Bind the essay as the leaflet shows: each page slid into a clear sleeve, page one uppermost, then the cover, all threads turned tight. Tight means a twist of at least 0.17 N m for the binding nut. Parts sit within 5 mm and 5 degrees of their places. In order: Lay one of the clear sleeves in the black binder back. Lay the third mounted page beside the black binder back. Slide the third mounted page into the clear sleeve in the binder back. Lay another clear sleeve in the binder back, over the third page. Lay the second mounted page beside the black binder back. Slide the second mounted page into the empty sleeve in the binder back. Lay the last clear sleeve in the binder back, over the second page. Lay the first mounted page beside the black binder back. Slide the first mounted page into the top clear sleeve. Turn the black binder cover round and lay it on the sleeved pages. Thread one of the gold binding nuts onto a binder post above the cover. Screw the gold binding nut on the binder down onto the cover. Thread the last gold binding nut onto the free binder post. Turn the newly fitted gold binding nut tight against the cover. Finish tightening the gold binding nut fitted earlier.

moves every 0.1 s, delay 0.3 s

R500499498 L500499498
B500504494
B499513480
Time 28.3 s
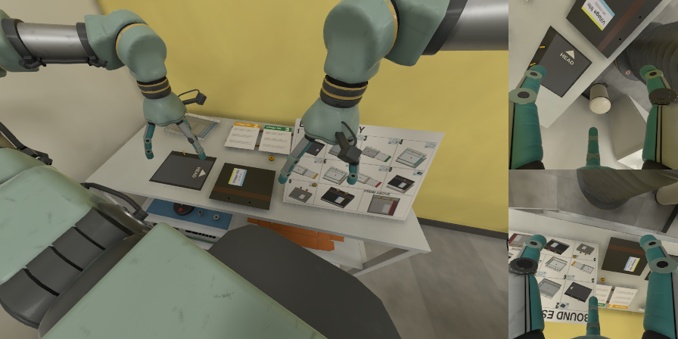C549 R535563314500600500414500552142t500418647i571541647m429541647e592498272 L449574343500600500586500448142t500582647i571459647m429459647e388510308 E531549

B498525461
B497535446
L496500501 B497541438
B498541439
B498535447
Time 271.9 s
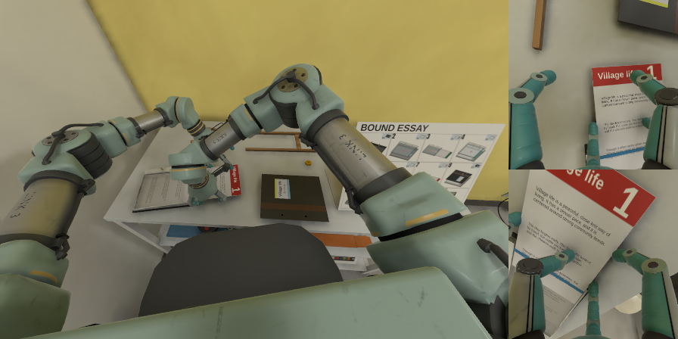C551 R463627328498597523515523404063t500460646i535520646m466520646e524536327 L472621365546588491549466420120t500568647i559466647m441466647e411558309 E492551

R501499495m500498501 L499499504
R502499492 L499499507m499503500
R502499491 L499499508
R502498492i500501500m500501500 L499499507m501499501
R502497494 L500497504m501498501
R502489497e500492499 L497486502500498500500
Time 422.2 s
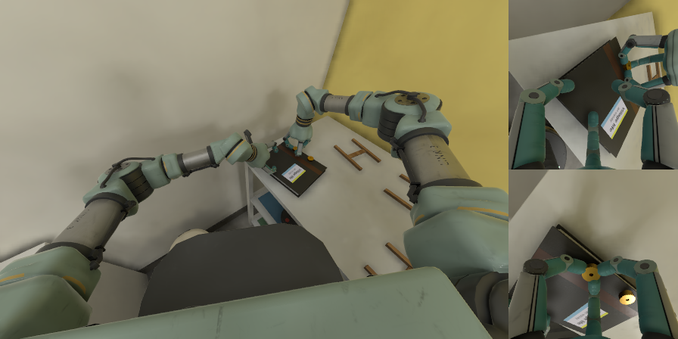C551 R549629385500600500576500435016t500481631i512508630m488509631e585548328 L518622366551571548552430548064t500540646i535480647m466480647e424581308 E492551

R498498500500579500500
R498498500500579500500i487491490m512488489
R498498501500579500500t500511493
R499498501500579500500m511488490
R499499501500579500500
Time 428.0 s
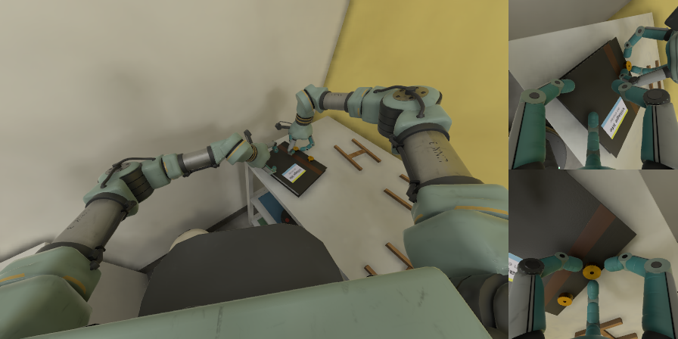C551 R549628386500600500556500583036t500474632i523513632m477513633e584545329 L518622367551571548552430548064t500540646i534480647m465480646e425581308 E492551

Li502494501
Lm497493502
hold
Rt500505500i497498500m504498500
R499500500t500512500i490494500m510494500
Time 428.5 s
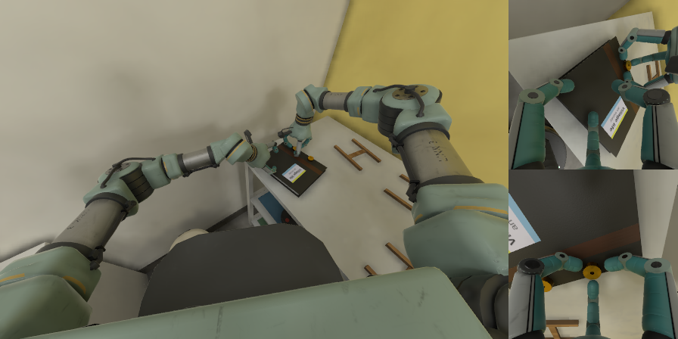C551 R548628386500600500511500599036t500474632i523513632m477513633e583545329 L519622366552571548552430548064t500540646i535480646m466480647e425581308 E492551

R499501500499500500500m510494500
R499502500t500499499i499499499m502499498 Li501494501
R500501501500504500500t500503495i495497494m506497493
R500501500500524500500t500510491i487493488m514492487 Lm496492501
R500499500500548500500t500513491i485491487m515491487
R501498499500567500500t500509495i489494492m511493492
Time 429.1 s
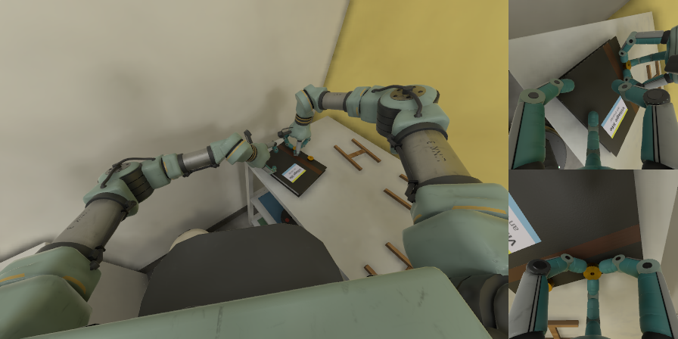C551 R548628387500600499511501599022t500480633i516509632m484509632e583545330 L518622367552571548552430548064t500540646i535480646m466480647e425581309 E492551

R501498499500575499500t500509495i488494492m512493492
R501498498500577499500t500511494i486493490m514492490 Lm496492500
R500498498500578499500t500513492i484492488m516490488
R500498498500578500500
R500498498500578500500
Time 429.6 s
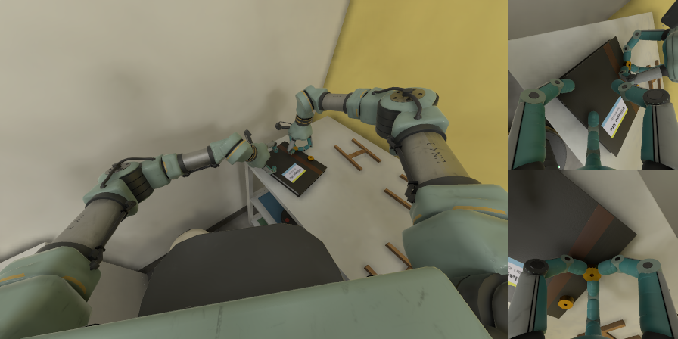C551 R549629386500600499574501567018t500482630i515508629m486509630e583546329 L518622366552571548552430548064t500540646i535480646m465480647e424581308 E492551

R499498497500578500500m515490487
R499498497500578499500 Li502494502m497492501
R498498497500578499500
R498498498500578500500
R498498498500578500500 Lm498492501
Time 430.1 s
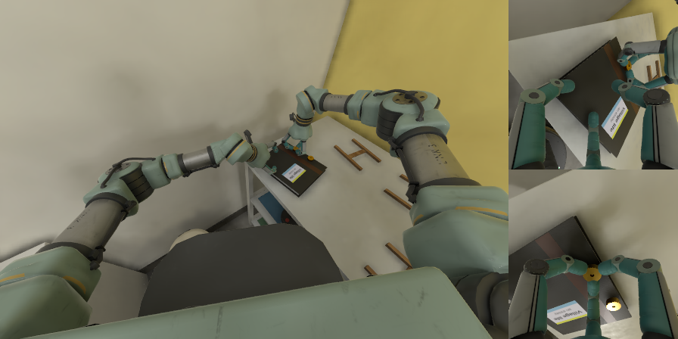C551 R549629386500600500594500465018t500482630i515508630m486509630e584548329 L518622366551571548552430548064t500540646i534480646m465480646e425581308 E492551

R498498498500578500500
R497498498500578500500
R497498499500574500500 Li502493501
R497498499500554500500t500512493i483491487m515489488
Li503493500
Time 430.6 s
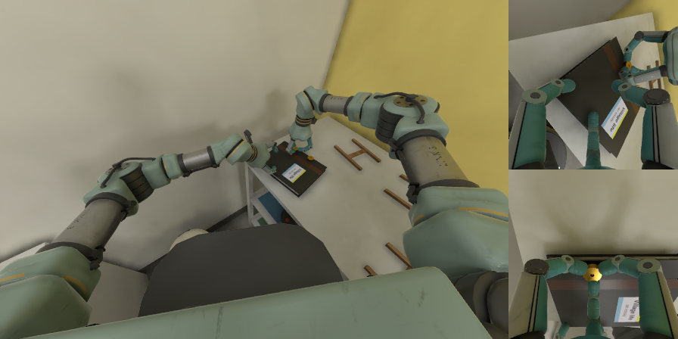C551 R548629386500600500512500401018t500482630i515508630m486509630e585549328 L518622366551571548552430548064t500540646i534480647m465480646e424581308 E492551

hold
R498497499500503500500 Lm498492501
hold
hold
Li502493501
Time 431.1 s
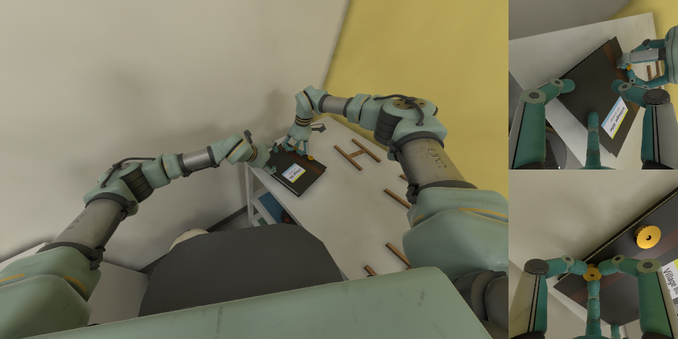C551 R548629386500600499455499411018t500482630i515508630m486509630e585551328 L518622366551571548552430548064t500540646i535480647m465480646e424581308 E492551

R498498499501508500500
R498498499501524500500
R498498499500539500500 Lm497492502
R498498500500548500500
R498498500500542500500
R498498500500528500500
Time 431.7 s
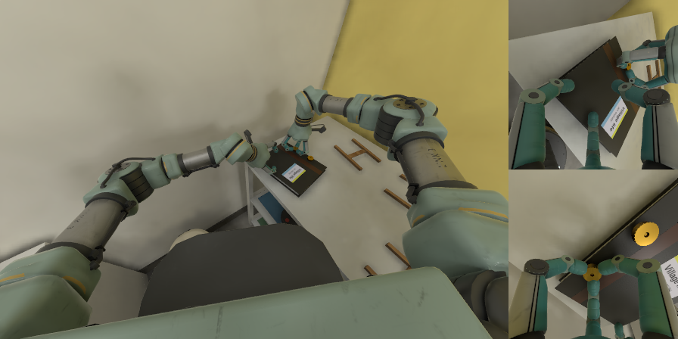C551 R548629386500600500447500415018t500482630i515508630m486509630e585551328 L518622366551571548552430548064t500540646i535480646m466480646e424581308 E492551

Ri483491485m514489487 Li501493501
hold
Lm496492501
hold
R499497500501502500500
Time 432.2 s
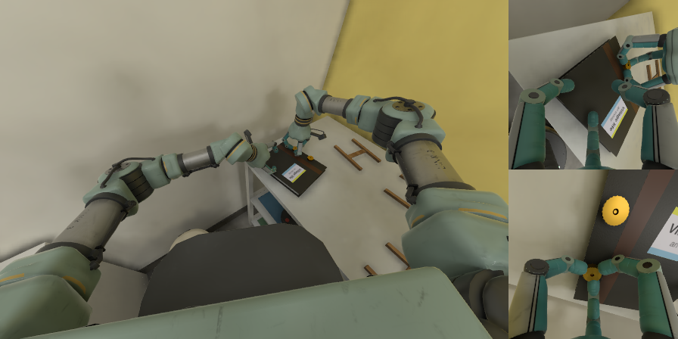C551 R548629386500600499413499451018t500482630i515508630m486508630e585552328 L518622366552571548552430548064t500540646i535480647m466480647e424581308 E492551

R499497500501516500500 Li501493500
R499497500501532500500 Lm496492501
R499498500500544499500
R499498500500547499500m514488488
R499497500500535500500
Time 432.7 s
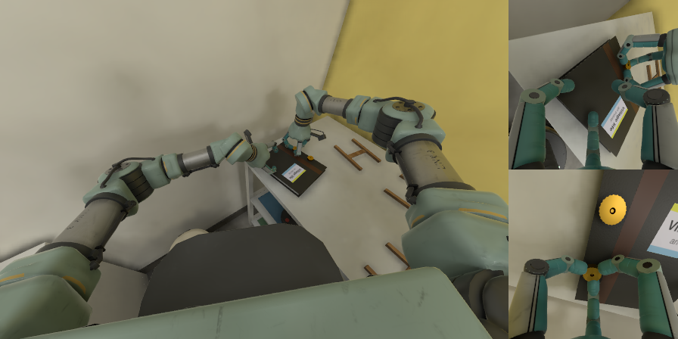C551 R548629386500600499410500455018t500482630i515508630m486508630e585553328 L518622366552571548552430548064t500540646i535480647m466480647e424581308 E492551

R499497500501520500500 Li500493501
hold
Lm495492501
R499498500500501500500
hold
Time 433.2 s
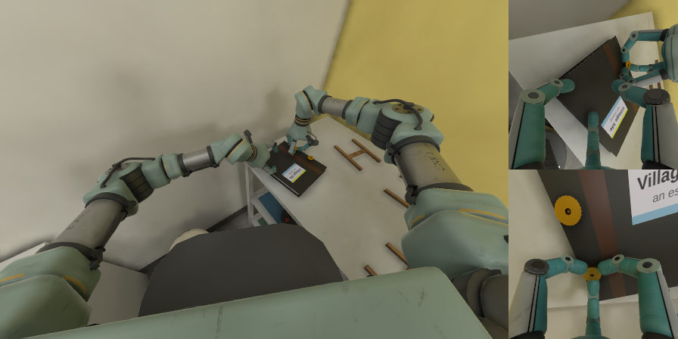C551 R548629386500600499400500506018t500482631i515507630m486508630e585554328 L518622366552571548552430548064t500540646i535480646m466480647e424581308 E492551

hold
hold
R499497500500516500500
R499497500500532500500
R500498501500546500500 Li501494500
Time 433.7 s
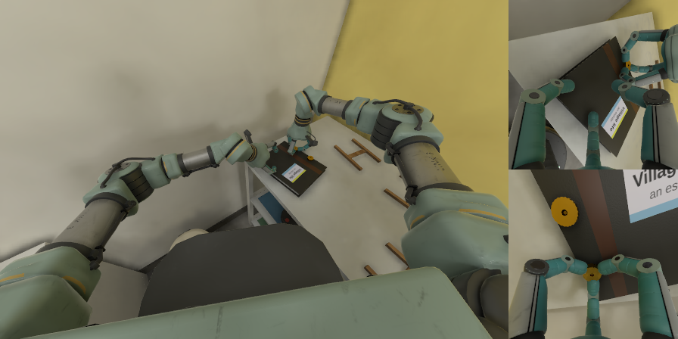C551 R548629386500600499400500509018t500482631i515507630m486508630e585554328 L518622367552571548552430548064t500540646i534480647m465480647e424581308 E492551

R500498501501548499500
R500497500501536499500i482493485m513488489
R500497500501521499500 Li501494501
Lm496492501
R500498500500503500500
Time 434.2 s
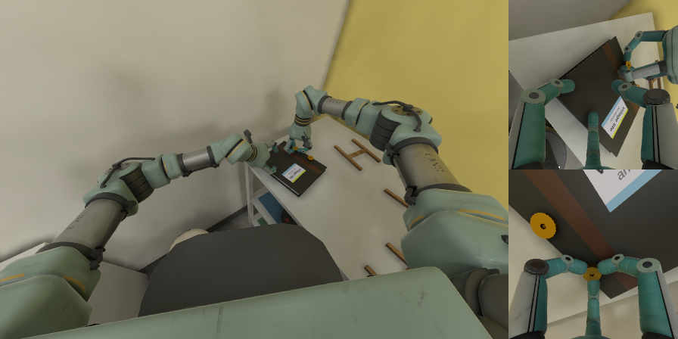C551 R548629386500600499412500547018t500482631i516507630m487508630e585555328 L518622367552571548552430548064t500540646i534480646m465480647e424581308 E492551

hold
Rm512487488
hold
R500498500500508500500
R500497500500522500500
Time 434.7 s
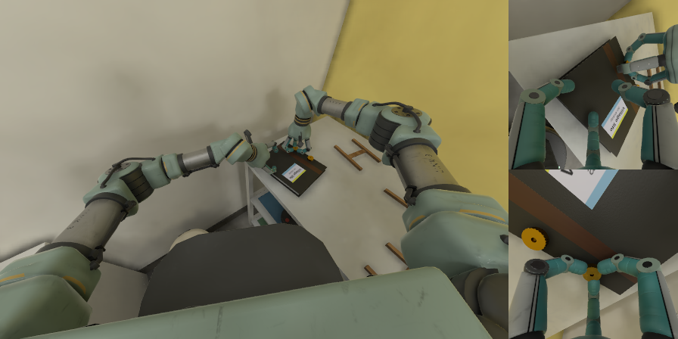C551 R548629386500600500422500563018t500482631i516506630m487509630e585556328 L518622367551571548552430548064t500540646i534480647m465480647e424581308 E492551

R500497500500536500500
R501497500500544500500
R501497500500539500500i481495484m511486489
R501497500501526499500
hold
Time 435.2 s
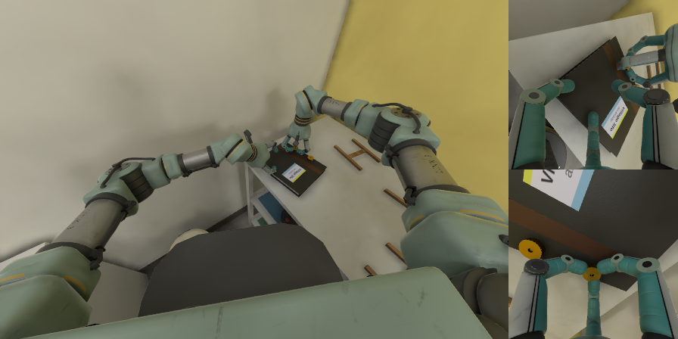C551 R548629386500600499440500580018t500482631i516506630m487509630e585556328 L518622367551571548552430548064t500540646i534480647m465480647e424581308 E492551

R500498499 Li502494501
R500498499500501500500
Rm510484489
hold
Rt500510494i485497489m510491492
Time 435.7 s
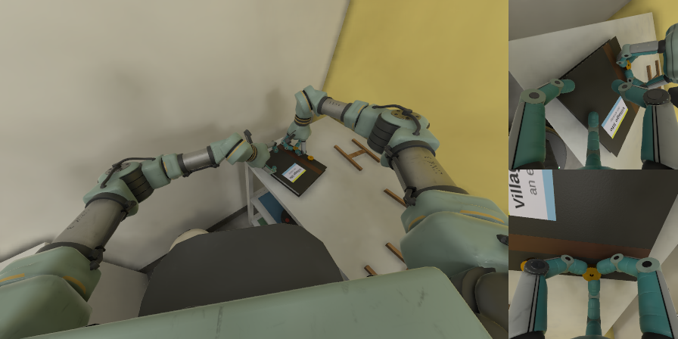C551 R548629386500600500465500594018t500482631i516506629m487509630e585557327 L518622367551571548552430548064t500540646i534480647m465480647e425581308 E492551

Rt500503498i494499497m503496498
Rt500499500i501500500m500501500
Rt500498500i502501500m498500500 Lm496492500
R500498499t500497500i503501500m497501500
Rt500496500i503502500m496501500
Rt500495500i505505501m494503501 Lm497492501
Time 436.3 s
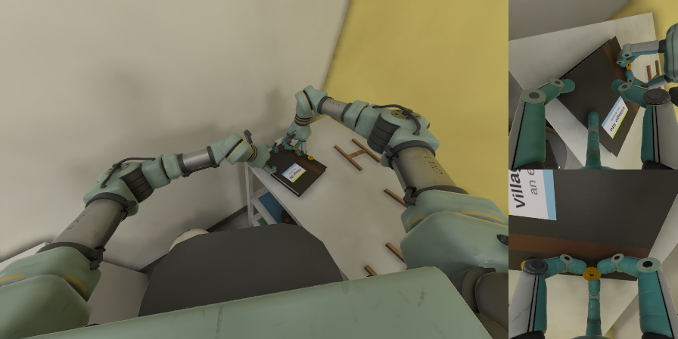C551 R548629387500600500465500594020t500480631i517506630m486510631e585557327 L518622367551571548552430548064t500540646i534480647m465480647e425581308 E492551

Rt500496501i503505502
Rt500498501i502504502m496502501
hold
Ri501501501m498500501 Li502493501
R499497499
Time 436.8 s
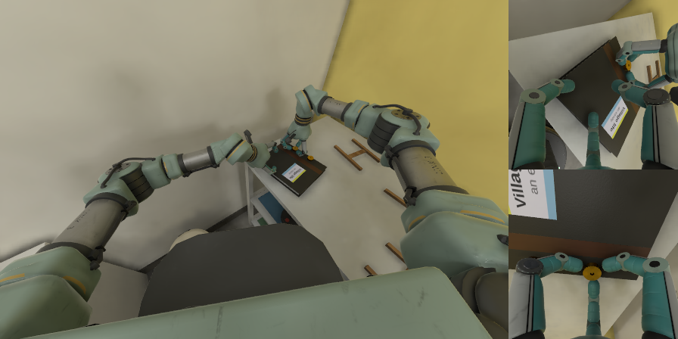C551 R548628387500600500465500594033t500474632i521511631m480513631e585557327 L518622367551571548552430548064t500540646i534480647m465480646e425581308 E492551

R499496499500496500500
R499495499500477500500 Lm497492502
R499497498500454500500
R499498498500436500500 Lm498492502
R499498498500428500500
R499499498500426500500 Li502493501
R499499498500425500500
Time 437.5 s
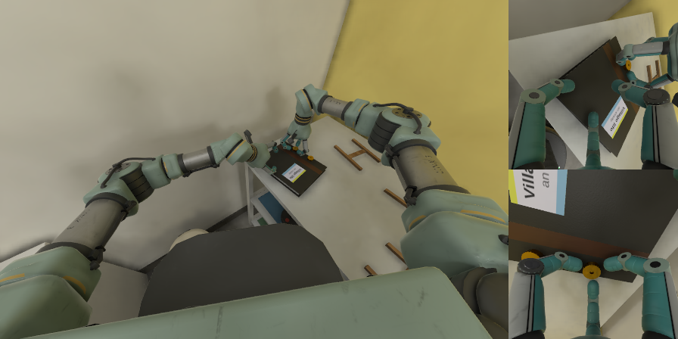C551 R548628387500600500447500585035t500474632i522512633m478513632e585556328 L518622366551571548552430548064t500540646i535480647m465480646e425581308 E492551

R499498498500425500500 Lm497492501
R500498498500425500500
R500499498500425500500
R500499498500425500500
R501499498500425500500
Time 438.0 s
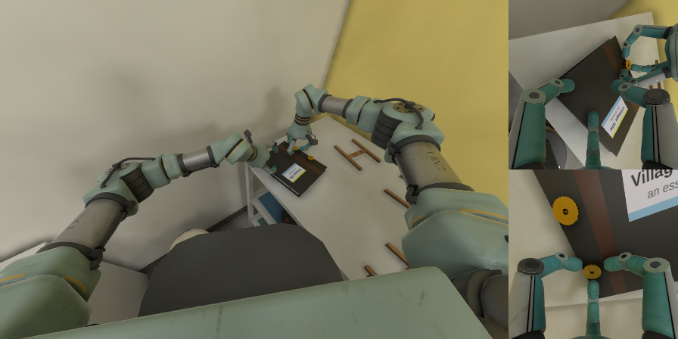C551 R548628386500600500400500498035t500474632i522512633m478513632e585553328 L519622366552571548552430548064t500540646i535480647m466480647e424581308 E492551

R500498498500425500500
R501499498500426500500
R501498499500429500500
R501499499500449500500
R500499499500471500500
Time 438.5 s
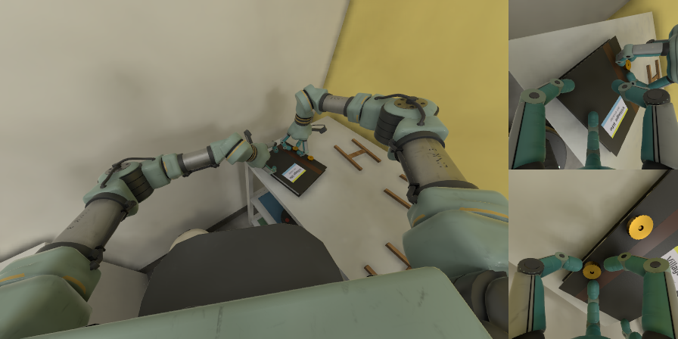C551 R548628386500600500452500412035t500474632i522512633m478513632e585550328 L518622366552571548552430548064t500540646i535480647m466480647e424581308 E492551

hold
hold
Li502494500
Lm496492500
R500499499t500509500i493496500m507496500
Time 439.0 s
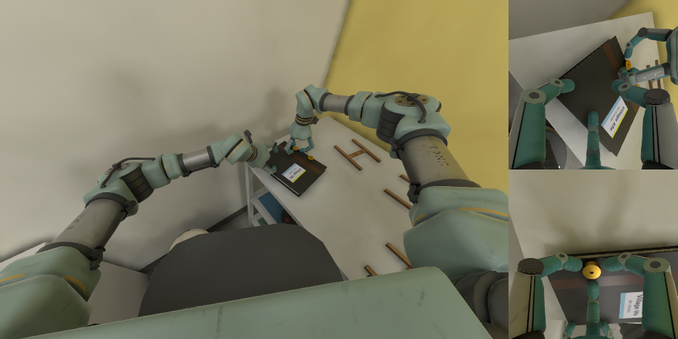C551 R548628386500600500516500401035t500474632i522512633m478513632e585549328 L518622366552571548552430548064t500540646i535480647m466480647e424581308 E492551

R501501499t500512500i489494500m510494500
Rt500506500i495497500m505497500
Rt500501497i496498496m504498496 Lm497492501
R500501498499509500500t500507493i490494490m511494490
R500501498499525500500t500514490i482490484m518489484
R500499498500540500500t500514491 Li502493501
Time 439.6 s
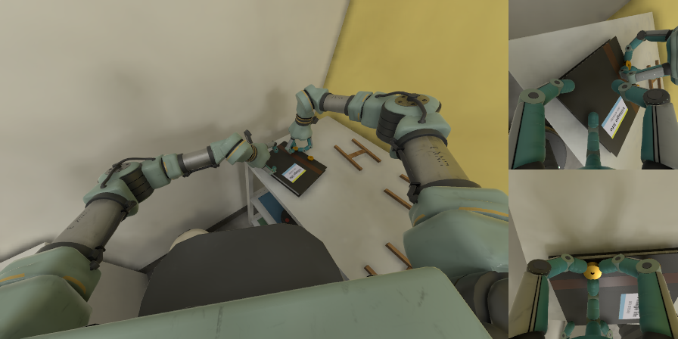C551 R548628386500600500516500401021t500481633i515509633m484509633e585549328 L519622366552571548552430548064t500540646i535480646m465480646e425581308 E492551

R500499498500549499500 Lm497492502
R500499498500543500500
R500499499500529500500
Rm515488486
Li502493501
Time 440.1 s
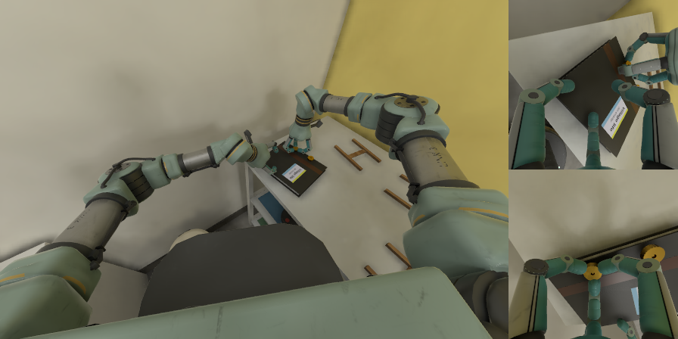C551 R548628386500600500482500402019t500481631i516507630m486510630e585550328 L519622366552571548552430548064t500540646i535480646m465480646e425581308 E492551

hold
Ri481493486m514486486
R500499499500502500500 Lm497492501
R500499499500512500500
R500499499500522500500
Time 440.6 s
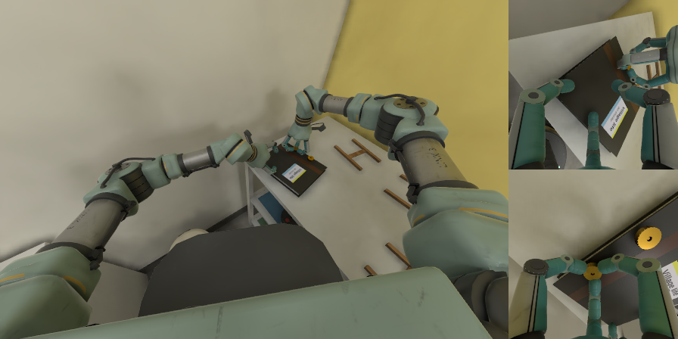C551 R548628386500600500459500409019t500481631i516506630m487511630e585551328 L519622366552571548552430548064t500540646i535480646m465480647e425581308 E492551

R499499499500531500500 Li502494501
R499499499500533500500i480495486m513485486
R499499499500525500500
Ri479498486m512482486 Li501494501
Li501494502
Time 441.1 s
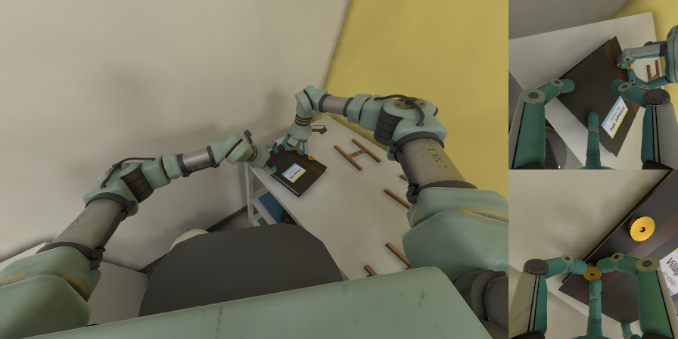C551 R548628386500600499439500421019t500481631i517504630m487512630e585551328 L518622366552571548552430548064t500540646i535480646m465480647e424581308 E492551

hold
Rt500514490i478500487m511481486
hold
R499499500500507500500
R499499500500517500500i478501487m511479486 Li502493501
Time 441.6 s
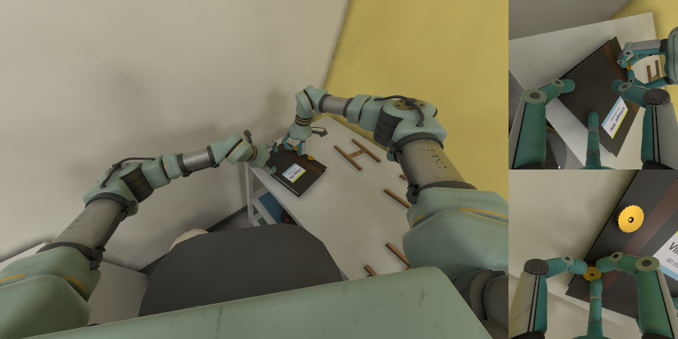C551 R548628386500600499427500432019t500482631i517503630m487512630e585552328 L518622367551571548552430548064t500540646i534480647m465480647e424581308 E492551

R499499500500528500500 Lm498492501
R499499500501533500500 Li502493500
R499499500501530500500i478502487m510478485
R499499500500520500500
Li502493500
Ri477503487m510477484
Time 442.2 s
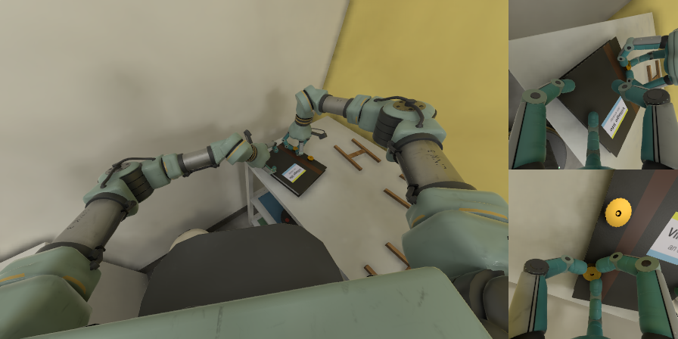C551 R548628386500600499413500450019t500482631i517503630m487512630e585552328 L518622367551571548552430548064t500540646i534480647m465480647e424581308 E492551

hold
Ri477504487m510476484
R499499501501502499500
R499499501501506499500
R499499501501511499500
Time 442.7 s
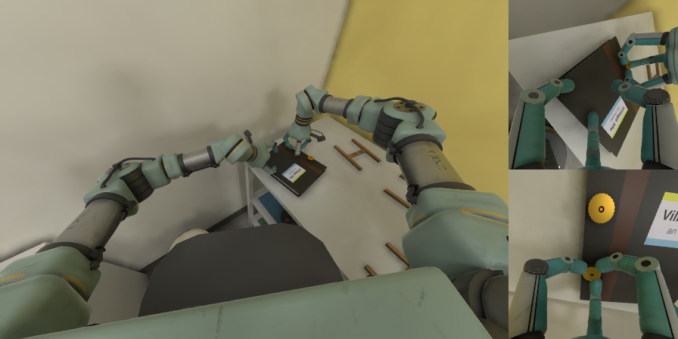C551 R548628386500600499406499465019t500482631i516504630m487512630e585553328 L518622367552571548552430548064t500540646i535480647m466480647e425581308 E492551

R499499501500516500500t501514489i478505487m511476483 Li501494501
R499499501500517500500
R499499501500513500500
hold
Ri478506487m512476482
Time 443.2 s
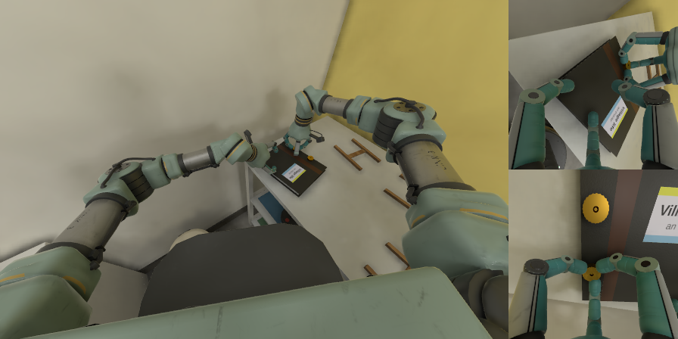C551 R548628386500600500404500473019t500482631i516504630m485511631e585553328 L518622367552571548552430548064t500540646i535480646m466480647e424581309 E492551

Lm497493501
hold
hold
Ri484497490m515482484
Rt500508495i497495498m509492493 Lm497492501
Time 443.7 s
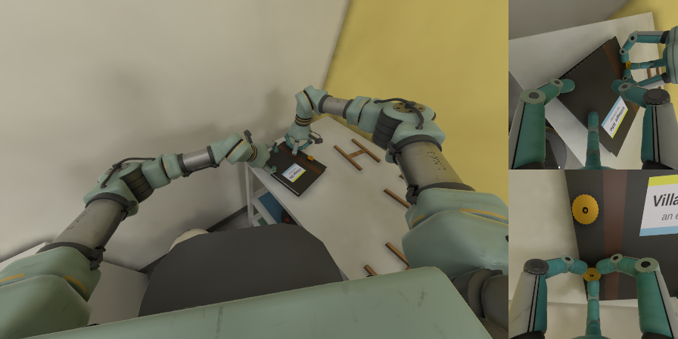C551 R548628386500600499401500484019t500482631i515505630m483509631e585553328 L518622367552571548552430548064t500540646i535480647m466480647e424581309 E492551

Rt500501500i510499506m501502500
Rt500499500i512500507m499503501
Rt500497500i512500506m497503501
Rt500496499i511501504m496503500
Rt500495500i513499503m496504500
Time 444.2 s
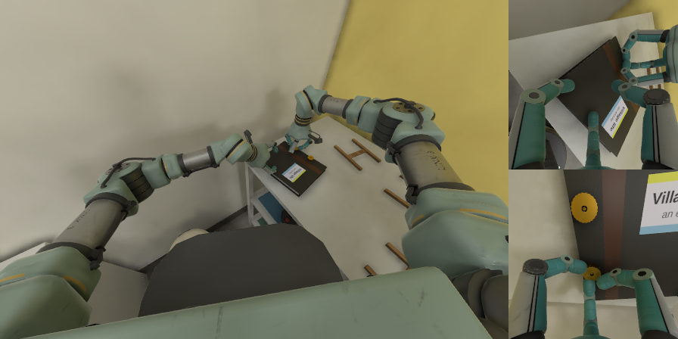C551 R548628386500600500401500484019t500481631i499516624m482504630e585553328 L518622367552571548552430548064t500540646i535480647m465480647e425581308 E492551

Rt500496501i511498503m498504501
Rm499504501
Rt500499501i505498502m500503501
hold
R499494499m500502501
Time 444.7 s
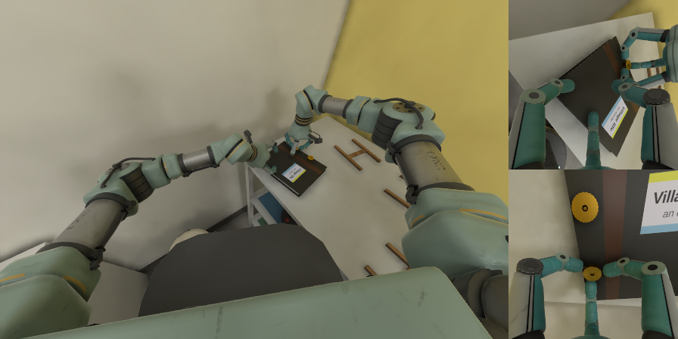C551 R548628386500600500401500485032t500475631i517515631m478509631e585553328 L518622366551571548552430548064t500540646i535480647m465480647e425581308 E492551

R499486499
R501479498500490500500
R503476495500471500500
R507480491500452500500
R512488486500441500500
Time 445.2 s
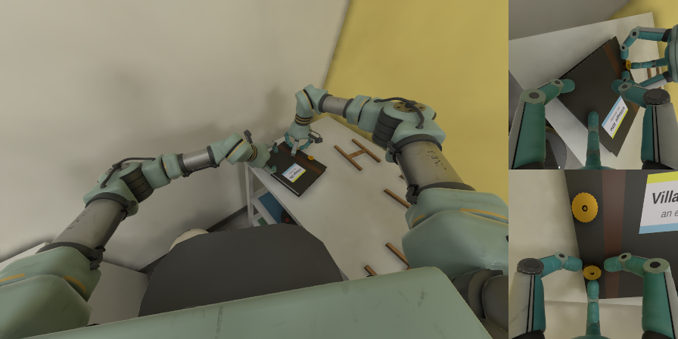C551 R548627386500600500401500485035t500474632i522513632m478513633e585552328 L518622366551571548552430548064t500540646i535480647m465480647e425581308 E492551

R518494481500438500500
R521497477500437500500
R523499475500437500500
R524499475499436500500
R522499477499436500500
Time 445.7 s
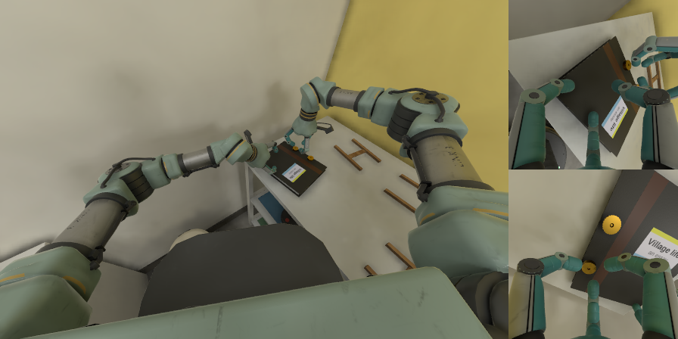C551 R551621382500600500427500432035t500474632i522513632m478513633e591546326 L518622366551571548552430548064t500540646i535480647m465480647e425581308 E492551

R518499481499436500500
R513501486500447500500
R507505492500466500500 Lm497491500
R503509495
R501512498
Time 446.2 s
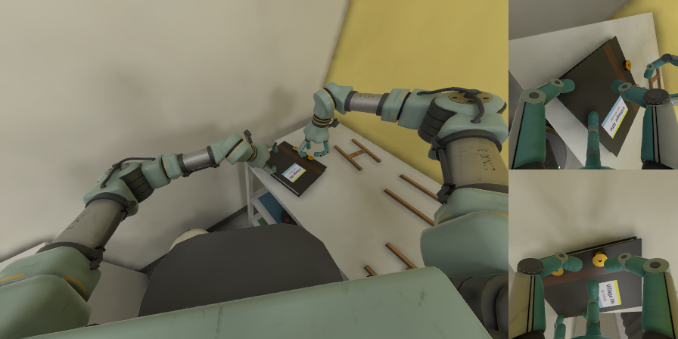C551 R561621373500600500508500400035t500474632i522513632m478513633e603543320 L518622367551571548552430548064t500540646i535480647m465480647e424581308 E492551

R500513499
R500513499
R499510499 Lm497492501
hold
hold
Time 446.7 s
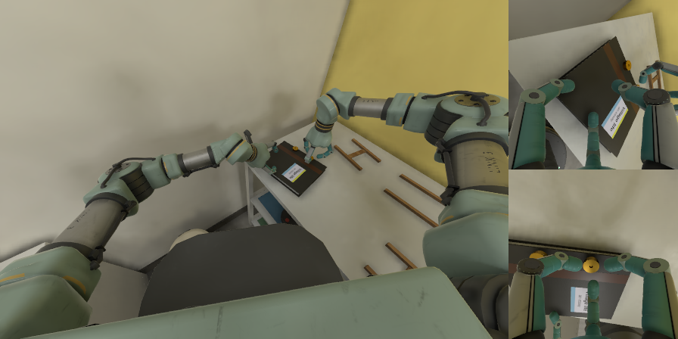C551 R563625371500600500537500407035t500474632i522513632m478513633e605544319 L518622367551571548552430548064t500540646i534480647m465480646e424581308 E492551

hold
hold
R499501499t500509500i493496500m507496500
R499502500t500512500i490494500m510494500 Lm498492502
R499502500t500503500i497498499m503498499
R499501499500503500500t500501497i497498496m504498496
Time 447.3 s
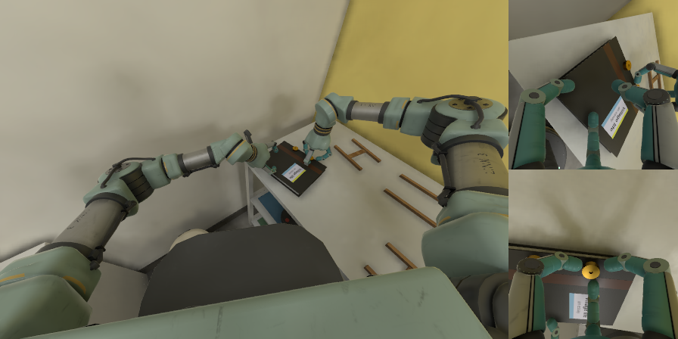C551 R563627371500600500536500407035t500474632i522513632m478513633e604546319 L518622367551571548552430548064t500540646i534480647m465480646e424581308 E492551

R500501498500517500500t500507493i490494490m511493489
R500500499500532500500t500514490i483490485m518489484
R499499499500545500500i484491487
R499498499500548500500m516489487 Li501494500
R499498499500536500500
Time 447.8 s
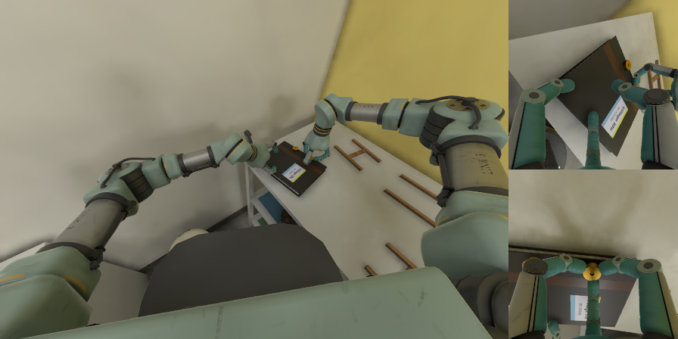C551 R562628371500600500532500405020t500480631i514508630m485509630e604547319 L518622366552571548552430548064t500540646i535480647m466480647e425581308 E492551

hold
R500498499500508500500
Lm497491501
hold
Ri482493486m514487487
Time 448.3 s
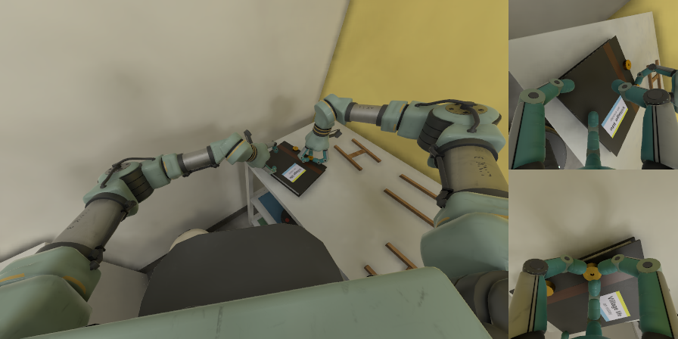C551 R562628371500600500480500402019t500481631i515507629m486510630e604548319 L518622366552571548552430548064t500540646i535480646m466480647e424581308 E492551

R500498499500509500500
R499498499500525500500
R499498499500540500500 Li500494501
R499498500500549500500 Lm496491501
R499498500500543500500
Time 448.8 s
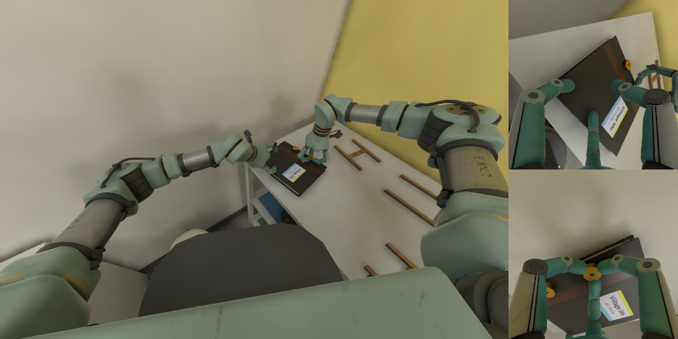C551 R562628371500600500474500403019t500481631i515507629m486510630e605549319 L518622366552571548552430548064t500540646i535480646m466480647e424581308 E492551

R499498500500528500500
Ri481495486m513485488
hold
Ri480497486m512483488
R500498500500501500500
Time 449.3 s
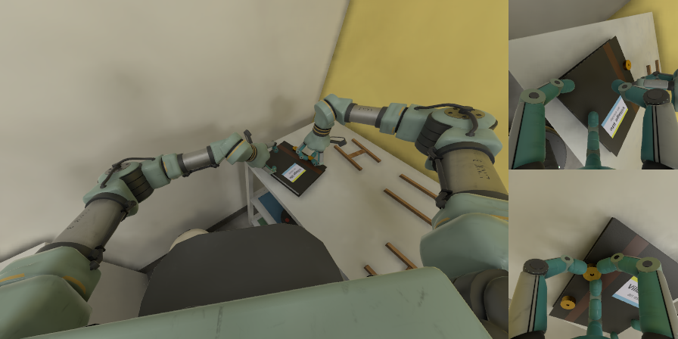C551 R562628371500600500429500430019t500481631i516505629m487512630e605551319 L518622367552571548552430548064t500540646i535480647m465480647e424581308 E492551

R499498500500502500500
R499499500500508500500i479497485m511482487
R499499500501515500500
R499499500501521500500
R499498500500522499500
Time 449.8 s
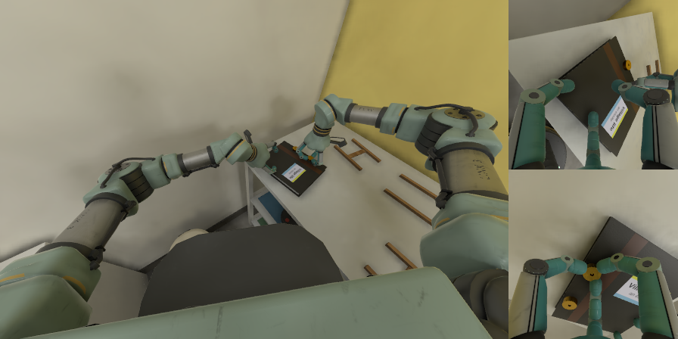C551 R562628371500600499427499432019t500481631i516505629m487512630e605551319 L518622367552571548552430548064t500540646i535480647m465480647e424581308 E492551

R499498500500517499500i479498485m511481487 Lm496491500
hold
R499499501500504500500
Ri478499485m510480487
Lm497492501
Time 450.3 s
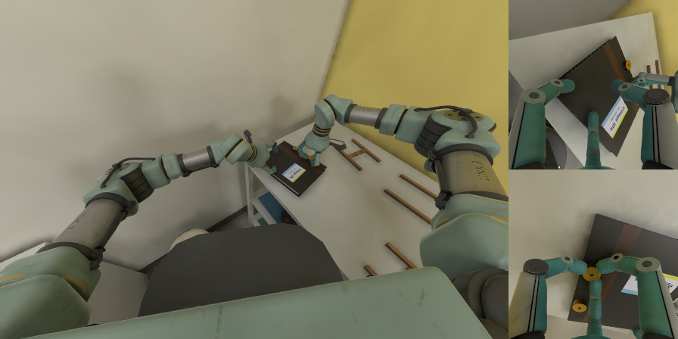C551 R562628371500600500413500451019t500481631i516505629m487512630e605552318 L518622367551571548552430548064t500540646i534480647m465480646e424581308 E492551

hold
R499499501500504500500
R499499501500511500500 Li501495501
R499499501500518500500i479499485m510479487 Lm498492501
R499499501500523500500
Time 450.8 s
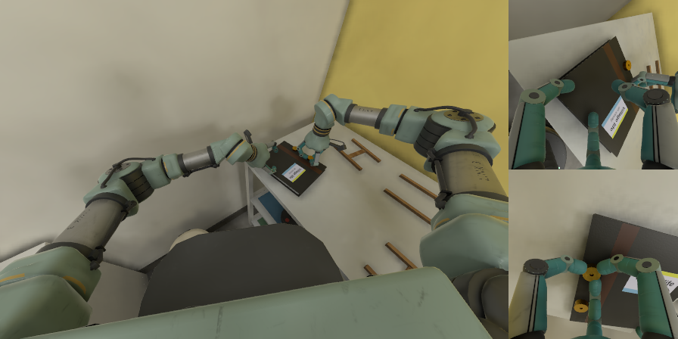C551 R562628372500600500412500453019t500481631i515506629m486511631e605552318 L518622367551571548552430548064t500540646i534480646m465480646e424581308 E492551

R499499501500520499500 Lm498492502
R500499500500514499500
hold
hold
hold
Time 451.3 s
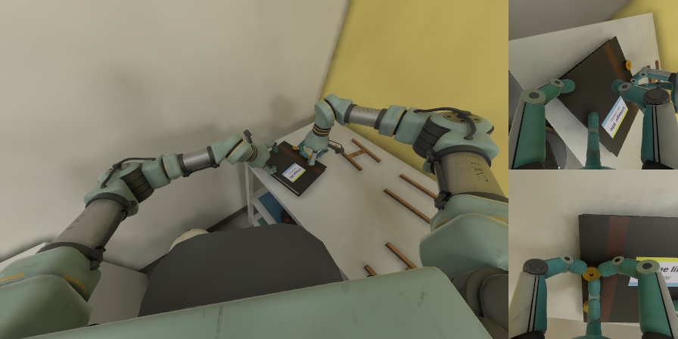C551 R562628372500600500403500475019t500481631i513509629m485510631e605553318 L518622367551571548552430548064t500540646i535480647m465480646e425581309 E492551

Lm497491501
R500499500500501500500
R500499501500508500500 Li501494501
R500499501500516500500i482495486e496499503
R500499501500522500500
R500499501500523500500
